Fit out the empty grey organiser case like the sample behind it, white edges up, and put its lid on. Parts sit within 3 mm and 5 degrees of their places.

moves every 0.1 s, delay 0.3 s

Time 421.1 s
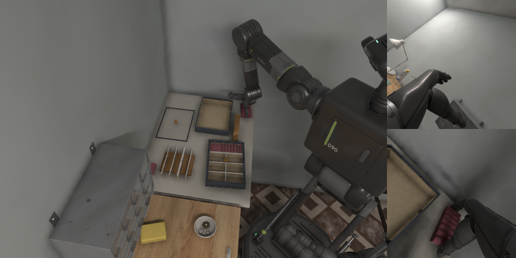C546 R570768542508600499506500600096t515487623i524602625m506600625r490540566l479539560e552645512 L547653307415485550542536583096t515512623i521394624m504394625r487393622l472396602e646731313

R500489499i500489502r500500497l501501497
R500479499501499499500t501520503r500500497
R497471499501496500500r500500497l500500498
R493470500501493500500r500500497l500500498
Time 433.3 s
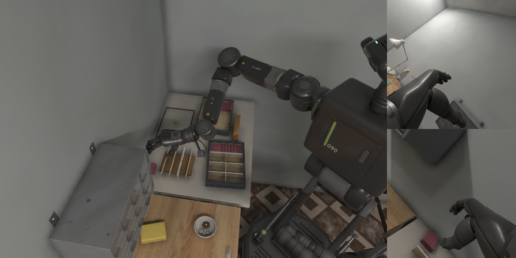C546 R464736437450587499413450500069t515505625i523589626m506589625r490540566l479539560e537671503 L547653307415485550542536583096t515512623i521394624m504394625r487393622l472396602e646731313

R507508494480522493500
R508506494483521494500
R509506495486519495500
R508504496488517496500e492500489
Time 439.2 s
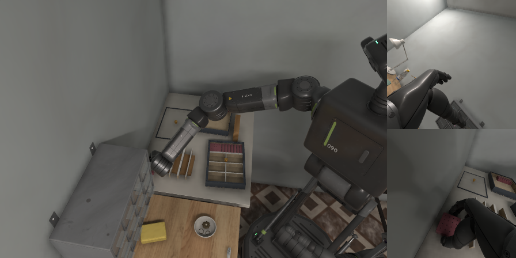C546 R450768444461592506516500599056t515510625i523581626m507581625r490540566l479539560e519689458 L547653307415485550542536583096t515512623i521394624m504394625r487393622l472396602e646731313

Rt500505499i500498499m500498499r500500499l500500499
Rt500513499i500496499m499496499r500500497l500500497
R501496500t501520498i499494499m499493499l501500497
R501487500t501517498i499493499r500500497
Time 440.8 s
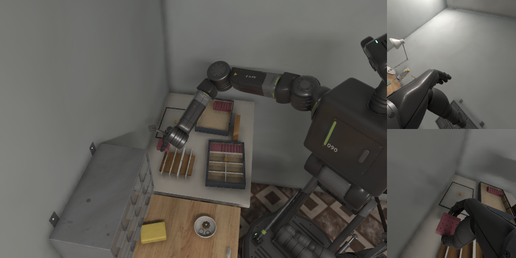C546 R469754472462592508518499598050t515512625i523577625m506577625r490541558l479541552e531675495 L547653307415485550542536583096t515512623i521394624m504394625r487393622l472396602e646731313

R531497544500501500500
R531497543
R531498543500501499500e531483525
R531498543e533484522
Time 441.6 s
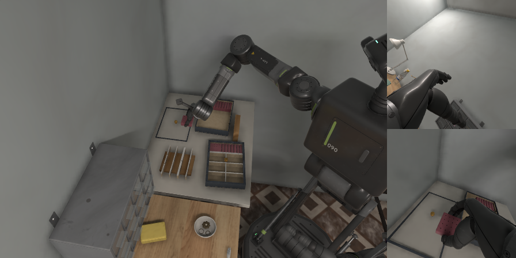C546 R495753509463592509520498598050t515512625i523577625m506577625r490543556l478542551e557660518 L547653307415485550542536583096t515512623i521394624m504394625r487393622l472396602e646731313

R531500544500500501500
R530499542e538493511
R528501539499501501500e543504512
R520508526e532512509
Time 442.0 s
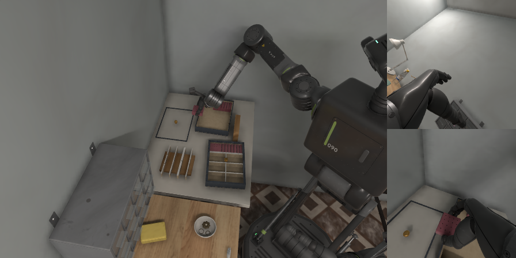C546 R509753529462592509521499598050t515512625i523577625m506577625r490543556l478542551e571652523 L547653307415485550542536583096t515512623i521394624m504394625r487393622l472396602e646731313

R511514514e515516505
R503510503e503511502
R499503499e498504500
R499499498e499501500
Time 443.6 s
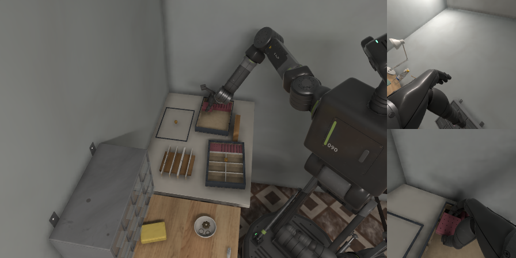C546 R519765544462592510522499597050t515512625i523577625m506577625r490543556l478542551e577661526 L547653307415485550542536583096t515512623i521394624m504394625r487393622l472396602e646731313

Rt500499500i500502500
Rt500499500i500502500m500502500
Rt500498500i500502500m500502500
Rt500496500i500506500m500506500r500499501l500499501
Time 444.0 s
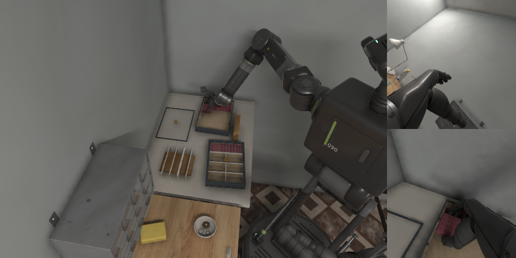C546 R519767544462592510522499597053t515510625i524578626m507578626r490543556l478542551e576661526 L547653307415485550542536583096t515512623i521394624m504394625r487393622l472396602e646731313

Rt500498500i500505500r500499502
Rt500501500r500498506l500499504
Rr500499504
R500498499501500499500r500499507l501499506
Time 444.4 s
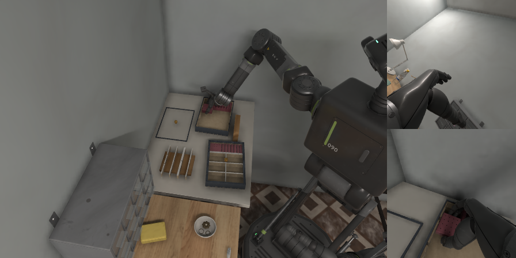C546 R519767544462592510522499597060t515507625i524583626m507583626r490543556l478541551e576661526 L547653307415485550542536583096t515512623i521394624m504394625r487393622l472396602e646731313

R500497498504501498500r500499505l501500503
R500496498508503496500r500499503l500500503e489506497
R500496497512504494500r500500502l500500502e485510496
R500495498514505493500e480513494
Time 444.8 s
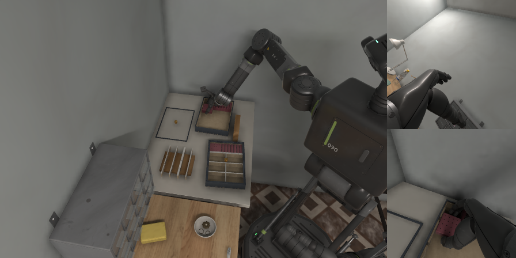C546 R519767544463592511522498597061t515509625i524584626m507585626r490541563l478540557e575662526 L547653307415485550542536583096t515512623i521394624m504394625r487393622l472396602e646731313

R500494499515506493500e476512492
R501494502514506493500l501499501e477511493
R501494506513504494500e481508492
R502495510511503494500e485506493 Le497501501
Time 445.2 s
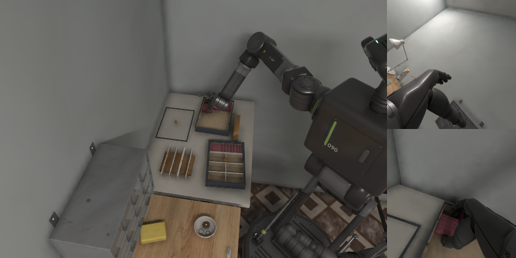C546 R520765544472592529528479594060t515509625i524584626m507585626r490540566l478540559e568666523 L547653307415485550542536583096t515512623i521394624m504394625r487393622l472396602e646731313

R503496512509503495500e489503494
R502495510507503496500
R501497505
hold
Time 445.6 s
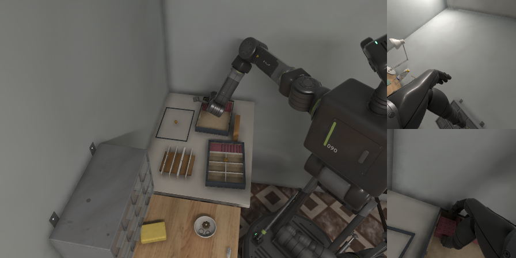C546 R521763548483587546530460587060t515509625i524584626m507585626r490540566l479539560e561669520 L547653307415485550542536583096t515512623i521394624m504394625r487393622l472396602e646732313

hold
hold
hold
R500498499501500500500
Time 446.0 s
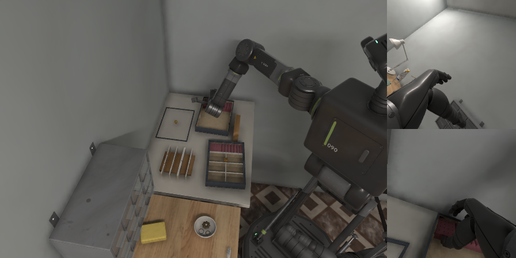C546 R521763551486585550531455584061t515509625i524584626m507585626r490540566l479539560e560669520 L547653307415485550542536583096t515512623i521394624m504394625r487393622l472396602e646731313

R500494497t500501500
R499485492
R497476486500498500500t500499500i500495500m500494500
R495472479499493499500i500489500m500488500
R492476474498488498500i500488500m500488500
R490486470498485497500i500488500m500487500
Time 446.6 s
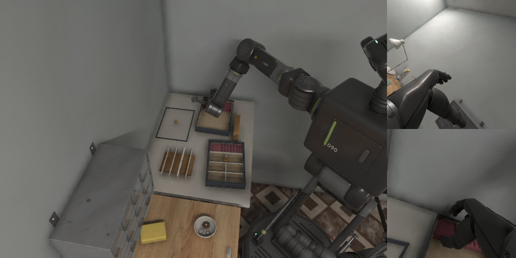C546 R521759549486585551530455584060t515509625i524584626m507584626r490540566l479539560e564668521 L547653307415485550542536583096t515512623i521394624m504394625r487393622l472396602e646731313

R489494468498483497500t500504500i500499500m500499500
R488497466497482497500t500511499i500498499m500498498r500500498l500501498
R488497467497482497500t500504500i500495500m500496500r500499500l500501500
R488497467497482496500t500506500i500495500m500495500r500499500e500499500
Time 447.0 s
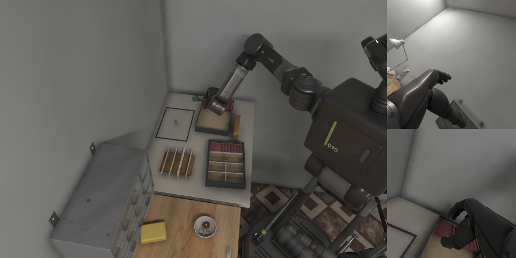C546 R517751538480587545514457589046t515508625i524570626m507569626r490540566l479539560e568665523 L547653307415485550542536583096t515512623i521394624m504394625r487393622l472396602e646731313

R488497467497482496500t500509500i500496500r500500501l500500501e502500501
R489497467497482497500t500513500
R489498467496482497500t500504499i500497499m500497499
R489498468496482497500t500507498i499495498m499495498r500500498l500500498
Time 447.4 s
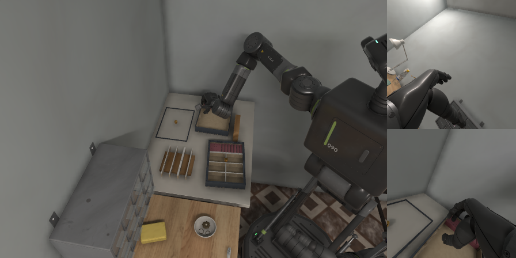C546 R512750523474590535487461591035t515516624i524566626m507566625r490540566l479540560e568664523 L547653307415485550542536583096t515512623i521394624m504394625r487393622l472396602e646731313

R488497468497482497500t500504500i500501500m500500501r500500499l500499500
R488498468497482497500t500504500i500500501m500500501
R488498467496482496500t501509498i500497500m500497499r500501498l500500498
R488498468496482496500t500499501i500501501m500501500r500500501l501500500
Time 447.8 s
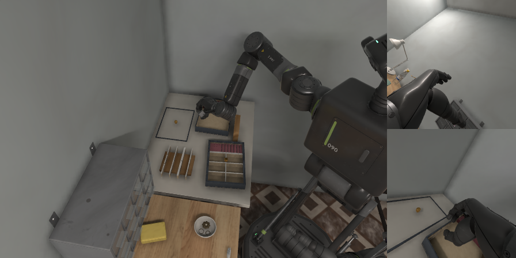C546 R507750510471593523462466586020t515527623i523562624m506562624r490540565l479539559e567663523 L547653307415485550542536583096t515512623i521394624m504394625r487393622l472396602e646731313

R488498468496483497500t499498501
R489499469497483497500
R488499468497482497500
R488499468496482497500
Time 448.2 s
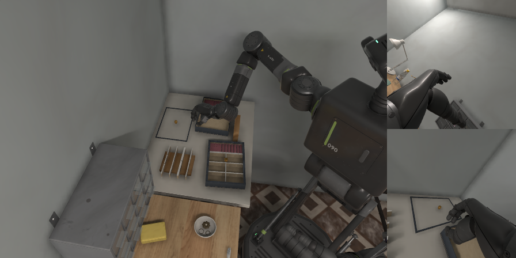C546 R502749496472595511439473574017t516531624i523563625m506563625r490540565l479539559e566663522 L547653307415485550542536583096t515512623i521394624m504394625r487393622l472396602e646731313

R488499468496482497500
R488499468496482497500
R487499468496483496500
R487499469496483496500
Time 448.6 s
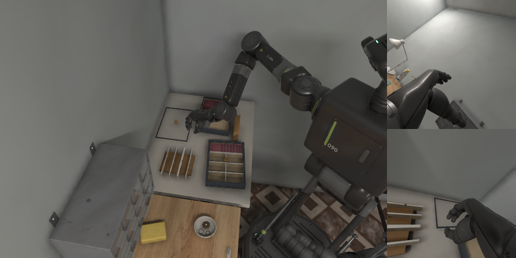C546 R497750482475597499420480557020t515529624i524565626m506564625r490540566l479539559e564663521 L547653307415485550542536583096t515512623i521394624m504394625r487393622l472396602e646731313

R488501468496483497500
R488504469496483497500
R490509473497486498500
R493514483498492499500
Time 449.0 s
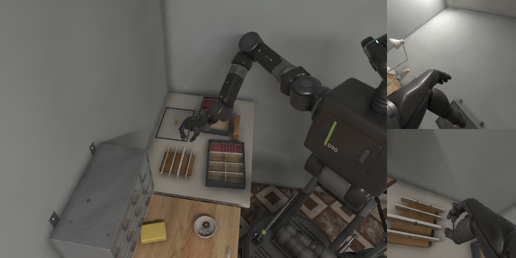C546 R491750468482598488407487535020t515529624i524565626m506564625r490540566l479539559e560663520 L547653307415485550542536583096t515512623i521394624m504394625r487393622l472396602e646731313

R496514491
hold
R501501499500500500500
hold
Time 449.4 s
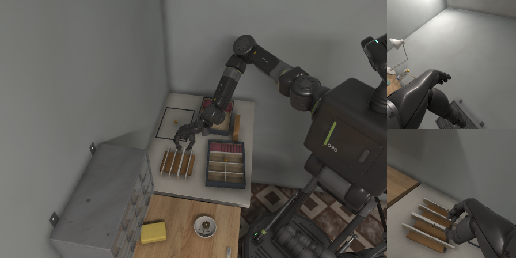C546 R487755459487597481402491520020t515529624i524565626m506564625r490540566l479539559e553665516 L547653307415485550542536583096t515512623i521394624m504394625r487393622l472396602e646731313

hold
R499506498
R498513497
R498515496
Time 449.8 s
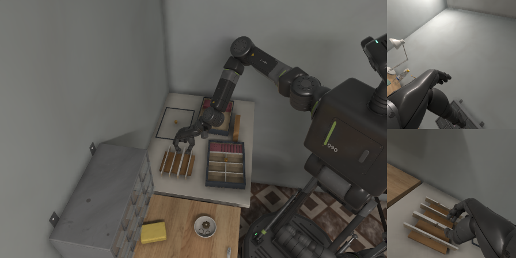C546 R487756458487597481402491520020t515529624i524565626m506564625r490540566l479539559e553665516 L547653307415485550542536583096t515512623i521394624m504394625r487393622l472396602e646731313

R499514496
R499512497
R499510497
R500506498
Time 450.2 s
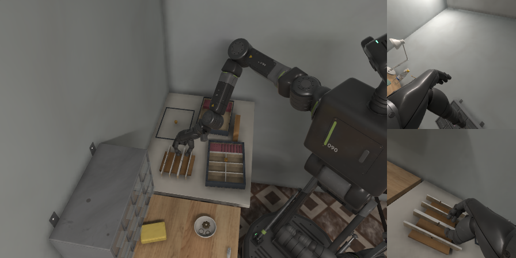C546 R487761457487597481402491520020t515529624i524565626m506564625r490540566l479539559e548667513 L547653307415485550542536583096t515512623i521394624m504394625r487393622l472396602e646731313

hold
Rm500501500
Rt500503500i500495499m500498500
Rt500505500i500493499m500495500
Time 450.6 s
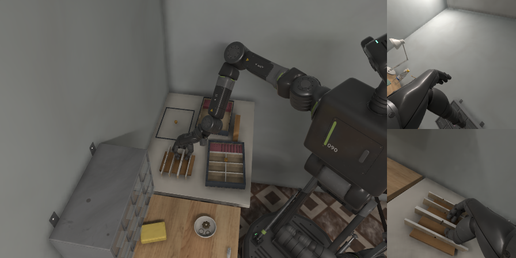C546 R486765457487597481402491520020t515529624i524565626m506564625r490540566l479539559e546668511 L547653307415485550542536583096t515512623i521394624m504394625r487393622l472396602e646731313

Ri500494500
Rt500504500i500496500m500495500
Rt500504500i500495500m500495500
Rt500504500i500495500m500495500
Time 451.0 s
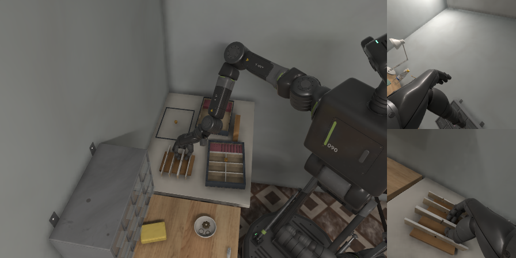C546 R486765457487597481402491520013t515532624i524559625m506561625r490540566l479539559e546668511 L547653307415485550542536583096t515512623i521394624m504394625r487393622l472396602e646731313

Rt500502500i500498500m500495500
Rt500503499i499498499m500499499
Rt501508497i499496498m500497498r500501498l500501498
Rt501513496i499494498m499495497r500500497l500500497
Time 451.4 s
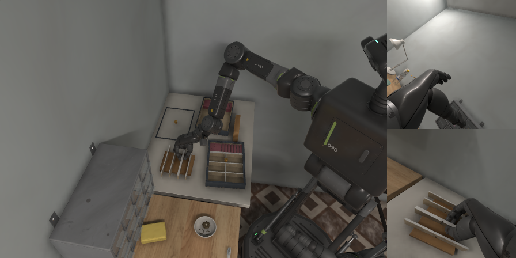C546 R486765457487597481402491520005t515535625i524555626m506556626r490540566l479539559e546668511 L547653307415485550542536583096t515512623i521394624m504394625r487393622l472396602e646731313

R500497499r500500497
R500487499t501513496i498493497m499494497r500500497l501500497
R501476500500501500500m500494497r500500497
R505470506501504500500r500500497l501501498e520494515
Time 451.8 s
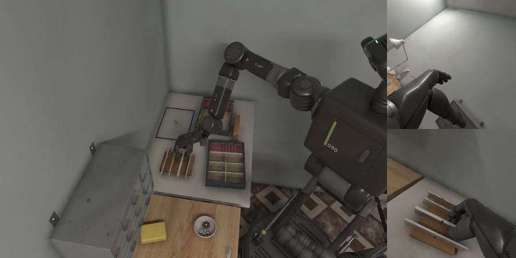C546 R486765457487597481402491520004t515537624i524555626m506556625r490540563l479539557e546668511 L547653307415485550542536583096t515512623i521394624m504394625r487393622l472396602e646731313

R509470512501507500500i499493498r500500497l500500498e524495517
R514479521501512501500
R518490528501516502500r499501497l500500498
R520496531502518502500
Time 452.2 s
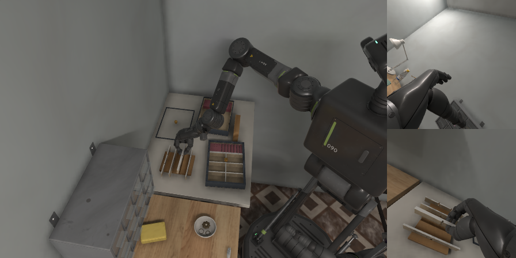C546 R488754459486598483404491525003t515537624i523555625m506555625r491540560l479540554e554666516 L547653307415485550542536583096t515512623i521394624m504394625r487393622l472396602e646732313

R520497531502518501500
R520497532502519501500r500501499l500501499
R520497532502519501500
R520497531501519501500e518498508
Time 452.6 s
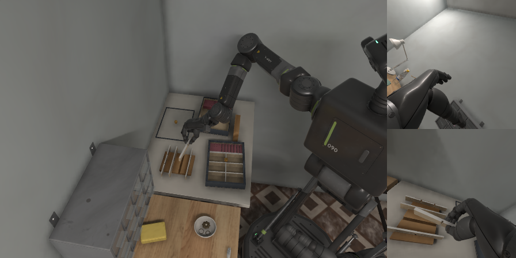C546 R496751472480597489413488548003t515537624i524555626m506555625r490541557l479540552e562663521 L547653307415485550542536583096t515512623i521394624m504394625r487393622l472396602e646732313

R520497531501518501500r500502499l500501499e519500507
R520497532501518501500
R520498531501518501500
R520498532501519500500
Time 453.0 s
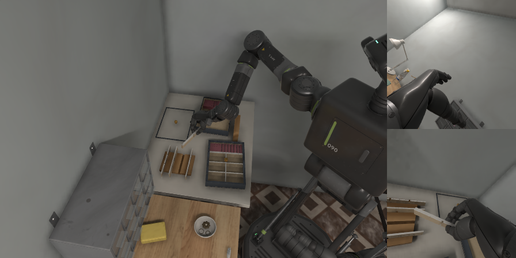C546 R504750487476597496430486570003t515537624i524555626m506555625r490542556l478541551e570662524 L547653307415485550542536583096t515512623i521394624m504394625r487393622l472396602e646731313

R520498532500519500500
R520498533500519500500
R520499533500519501500
R519500532499518500500e521501504
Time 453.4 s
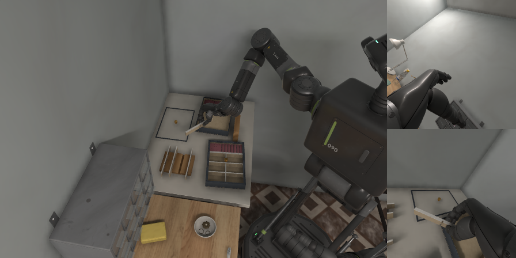C546 R513750501476597503452485586003t515537624i524555626m506555625r490543556l478541551e577661526 L547653307415485550542536583096t515512623i521394624m504394625r487393622l472396602e646732313

R519500532499518500500
R520500533498519500500
R520500533498519500500
R519499532498518500500
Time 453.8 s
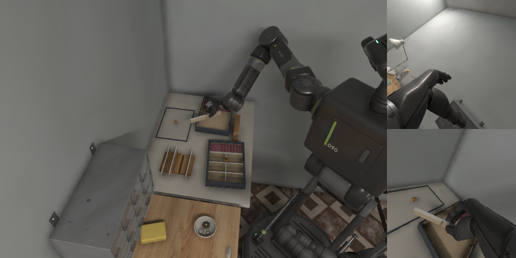C546 R521750516477597509477486596003t515537624i524555626m506555625r490543556l478541551e586660528 L547653307415485550542536583096t515512623i521394624m504394625r487393622l472396602e646731313

R519500532498518500500
R519501532498518500500
R518502530499517500500
R513508521499512500500
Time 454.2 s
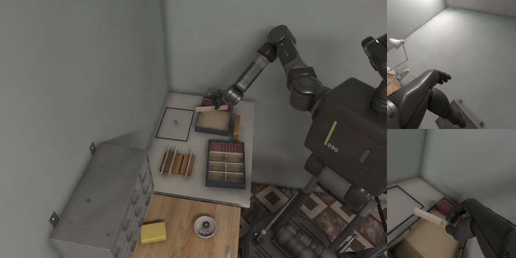C546 R530751531479597511504490599003t515537624i524555626m506555625r490543556l478541551e594659528 L547653307415485550542536583096t515512623i521394624m504394625r487393622l472396602e646731313

R507514511500507500500
R502510503
hold
hold
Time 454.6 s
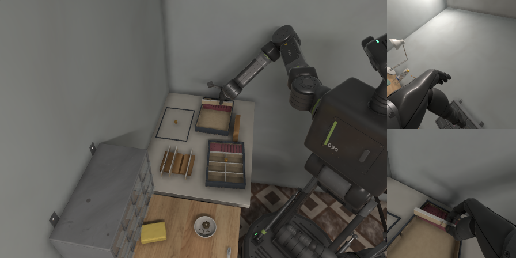C546 R536754540481597513523491597003t515537624i524555626m506555625r490543556l478541551e596661528 L547653307415485550542536583096t515512623i521394624m504394625r487393622l472396602e646731313

Rt503513496
hold
R500499499
hold
R499500498
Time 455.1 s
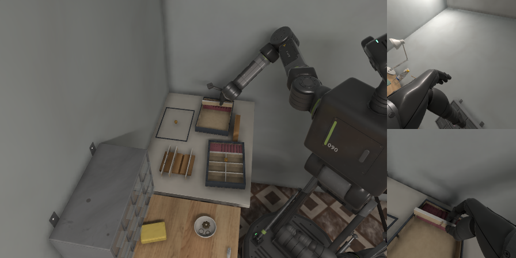C546 R536755541481597513523491597003t515537624i524555626m506555625r490543556l478541551e596661528 L547653307415485550542536583096t515512623i521394624m504394625r487393622l472396602e646731313

hold
hold
hold
R500499499498500501500
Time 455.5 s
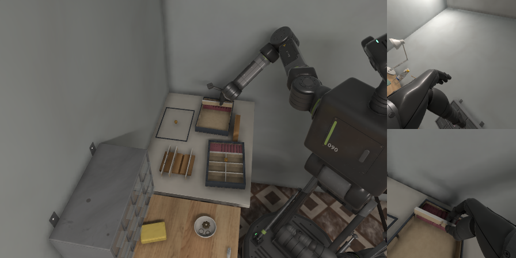C546 R536756540481597513523491597003t515537624i524555626m506555625r490543556l478541551e596662528 L547653307415485550542536583096t515512623i521394624m504394625r487393622l472396602e646731313

R501501500496501503500
R502503501496501504500e513505500
R502504501
R500504500
R499504499
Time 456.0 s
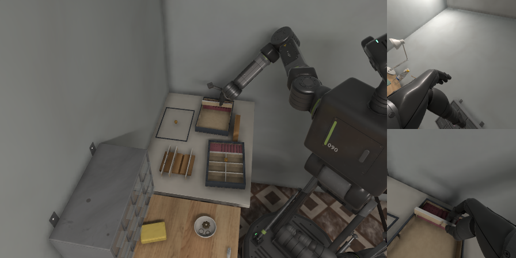C546 R536756541479597510524495597003t515537624i524555626m506555625r490543556l478541551e599662528 L547653307415485550542536583096t515512623i521394624m504394625r487393622l472396602e646731313

R499503498
R500501497
R500500496
R499500495
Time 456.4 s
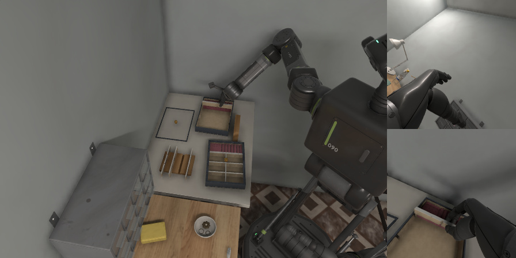C546 R536759541478597509524497597003t515537624i524555626m506555625r490543556l478541551e598664528 L547653307415485550542536583096t515512623i521394624m504394625r487393622l472396602e646731313

R499500495
R499501498
R500500501
R501500502
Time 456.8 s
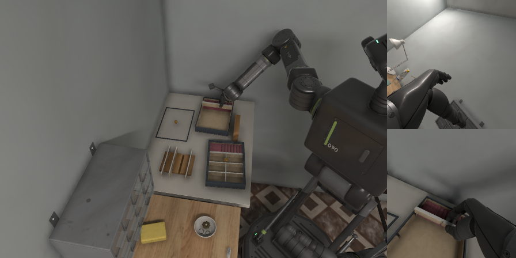C546 R536759540478597509524497597003t515537624i524555626m506555625r490543556l478541551e598664528 L547653307415485550542536583096t515512623i521394624m504394625r487393622l472396602e646731313

R501500502t501513496m499495498
R500501500
R499502498
R499503497
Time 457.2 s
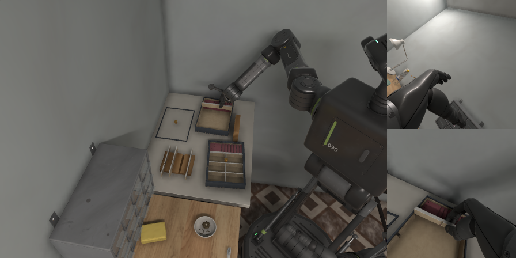C546 R536760541478597509524497597003t515537624i524555626m506555625r490543556l478541551e598664528 L547653307415485550542536583096t515512623i521394624m504394625r487393622l472396602e646731313

R500503498
R500502498
R500501499
hold
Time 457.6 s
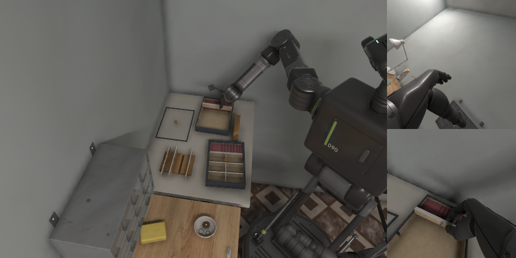C546 R536761540478597509524496597003t515537624i524555626m506556625r490543556l478541551e597665528 L547653307415485550542536583096t515512623i521394624m504394625r487393622l472396602e646731313

hold
hold
Rt501508497i499495498m500497499
Rt500501500i500499500m500499500
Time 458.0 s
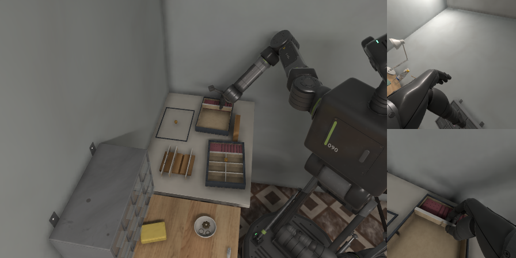C546 R536762540478597509524496597003t515537624i524555626m506555625r490543556l478541551e597665528 L547653307415485550542536583096t515512623i521394624m504394625r487393622l472396602e646731313

Rt500499500i500501500m500501500
Rt500499500i500502500m500502500
Rt500499500i500503500m500503500
Rt500498500i500503500m500504501
Rt500496500i500506500m500507501r500498502l500499502
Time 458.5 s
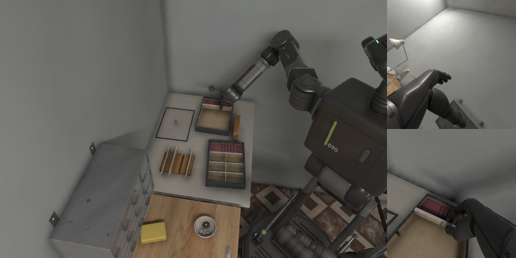C546 R536762540478597509524496597007t515534625i524556626m506556625r490543556l478541551e597665528 L547653307415485550542536583096t515512623i521394624m504394625r487393622l472396602e646731313

Rt500497500m500508501r500499504l501498505
Rm500507501r500497504l500499504
Rm501505501r500499505l501499506
R500496499t501500500r500500504
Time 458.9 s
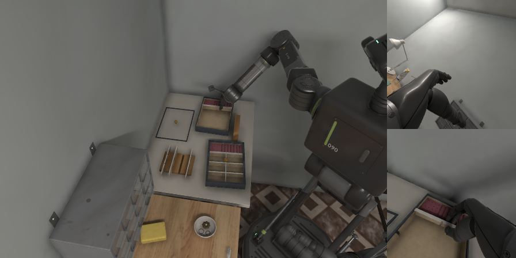C546 R536762540478597509524497597015t514531625i524562626m506561625r490542558l478540553e597665528 L547653307415485550542536583096t515512623i521394624m504394625r487393622l472396602e646731313

R499489499r500500504
R497484501502501499500m500499500l500500502
R495486504506501497500m500497500r500500502
R493492506509502495500
